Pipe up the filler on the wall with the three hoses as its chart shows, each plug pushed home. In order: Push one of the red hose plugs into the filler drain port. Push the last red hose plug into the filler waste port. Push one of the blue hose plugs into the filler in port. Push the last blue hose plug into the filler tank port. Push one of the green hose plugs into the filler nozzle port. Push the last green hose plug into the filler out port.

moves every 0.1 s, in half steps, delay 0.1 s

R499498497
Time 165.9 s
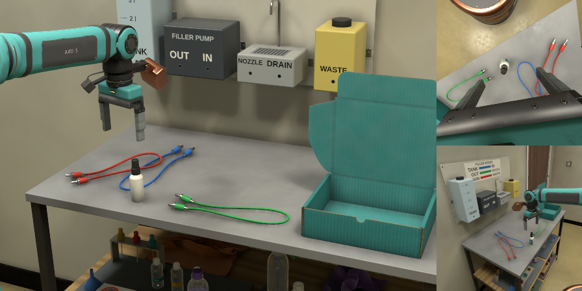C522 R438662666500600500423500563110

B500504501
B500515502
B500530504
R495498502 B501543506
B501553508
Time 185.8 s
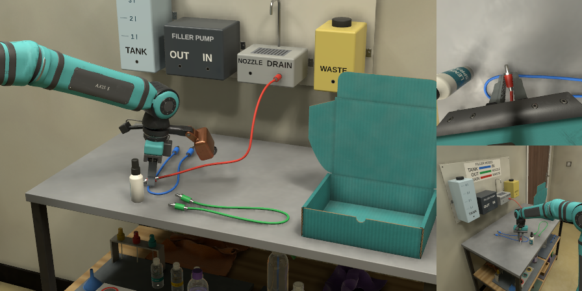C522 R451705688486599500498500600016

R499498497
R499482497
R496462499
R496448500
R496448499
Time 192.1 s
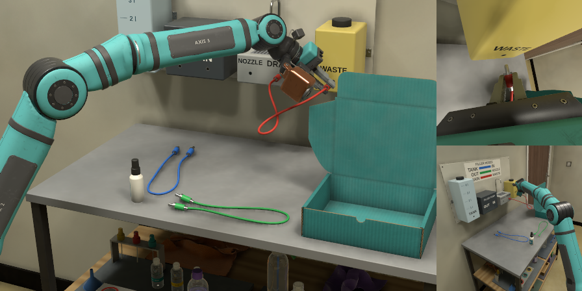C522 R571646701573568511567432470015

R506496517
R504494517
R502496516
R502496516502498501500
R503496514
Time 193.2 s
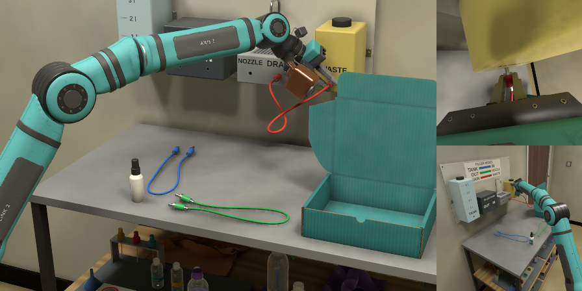C522 R573646706573567512567432470015

R508498523503498499500
R513498528503496497500
R511498528
R514498531506496496500
R515498529
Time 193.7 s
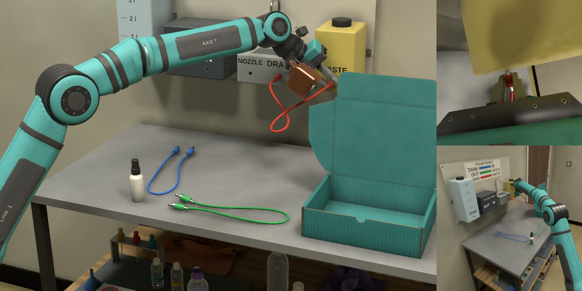C522 R574646708572568512568433471015

R512498524
hold
hold
R506498513503498497500
R502498505501500496500
R499498497501500498500
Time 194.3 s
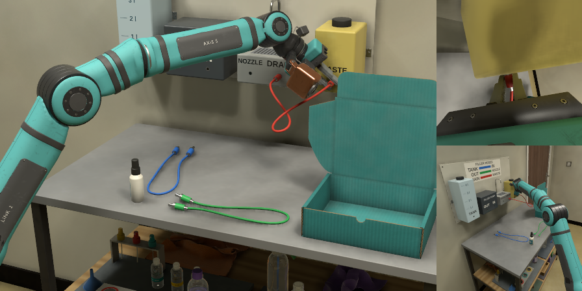C522 R574646709572568512568433470015

R496498494501500498500
R494498493500500500500
hold
hold
R496494499500500500500 B500500500
hold
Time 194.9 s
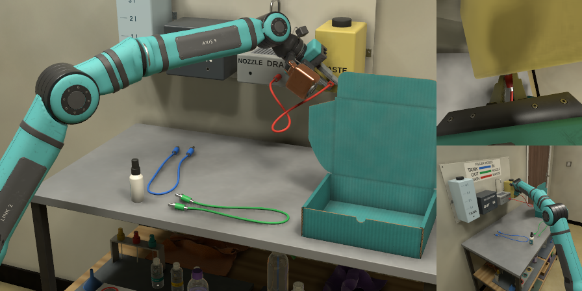C522 R574646709573567511567432470015

hold
hold
R496496499
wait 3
R496496499500500500516
hold
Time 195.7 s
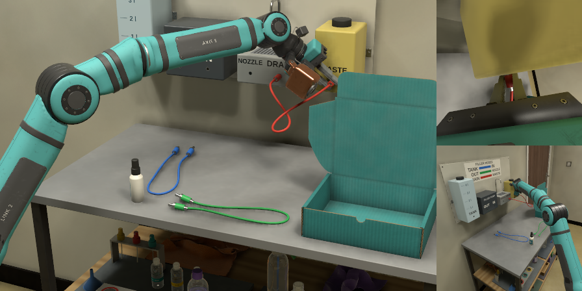C522 R574646709573567511567432470015

hold
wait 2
R484490492499500502500
R461478479500500504500
R425464471503500514500
R394458474506500524500
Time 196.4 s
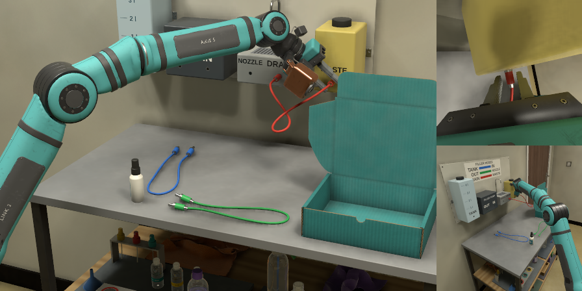C522 R572645707572568511568433470031

R373468490510500536500
R364482508511500545500
R360502524512498547500
R362520537511498545500
R364538542511498538500
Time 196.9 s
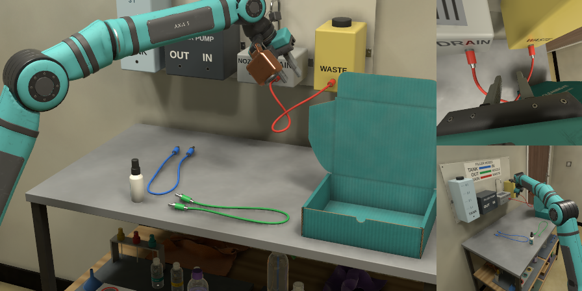C522 R543639706551585517583457466031

R371552547509500531500
R377562547508500524500
R380568550507500520500
R386572551508498518500
R391576550507500516500
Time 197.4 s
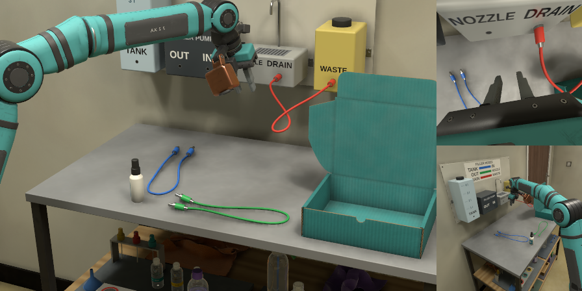C522 R511654718528593524591482463031

R393580549508500514500
R395582550506500511500
R400582549506498511500
R405586547506498511500
R418584541507500509500
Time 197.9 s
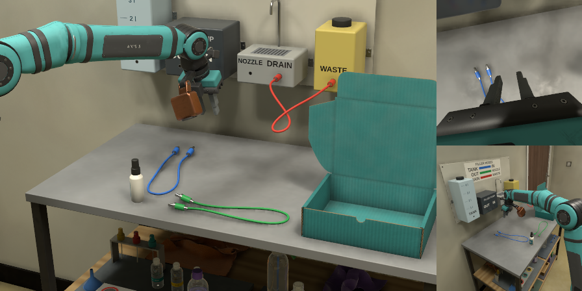C522 R489672728520594529592492463031

R433578534505500508500
R457566524
R475554516502500505500
R488534508
R495514502
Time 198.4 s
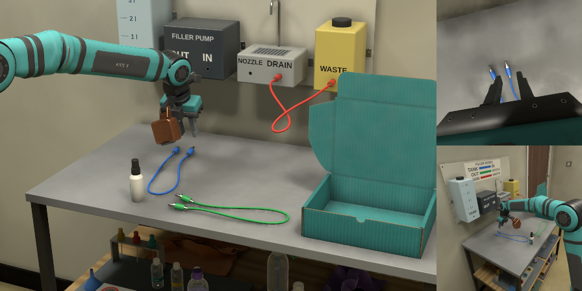C522 R475690736515593533593499462031

hold
R498496499
hold
hold
hold
hold
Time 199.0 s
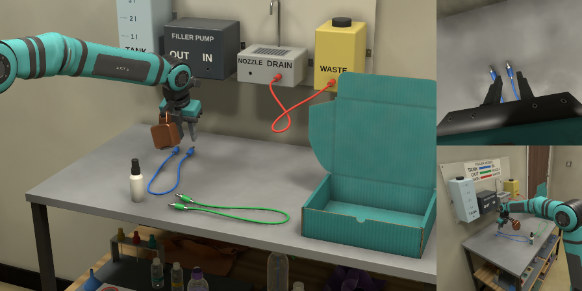C522 R474692737514593533593500462031

hold
R501512503503498499500
R502530505507496498500
R502542505510496497500
R500542504510496497500
R500536504508496497500
R500532504
